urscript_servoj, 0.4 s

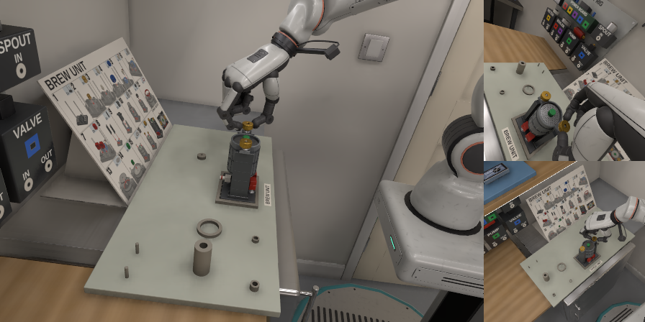R joints 13 -2 119 27 51 -87, 559 5 1008, 0 0 -100, 81 58 0, 13, tips 23 41 154, 26 89 156, 9 63 98, -14 58 88, -31 58 80. Torso joints 478. Base. Camera 497 716 1342, 7 -86 -51, -98 -15 12
servoj([0.2217, -0.0286, 2.0761, 0.4756, 0.8888, -1.5237])
rq_move(230)
set_thumb([0.023, 0.041, 0.154])
set_index([0.026, 0.089, 0.156])
set_middle([0.009, 0.063, 0.098])
set_ring([-0.014, 0.058, 0.088])
set_little([-0.031, 0.058, 0.080])
set_torso([0.478])
set_base([0.000, 0.000, 0.0000])

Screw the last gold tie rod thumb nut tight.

servoj([0.2213, -0.0291, 2.0760, 0.4746, 0.8876, -1.5226])
rq_move(248)
set_thumb([0.010, 0.048, 0.154])
set_index([0.040, 0.082, 0.155])
set_middle([0.009, 0.063, 0.097])
set_little([-0.030, 0.058, 0.079])
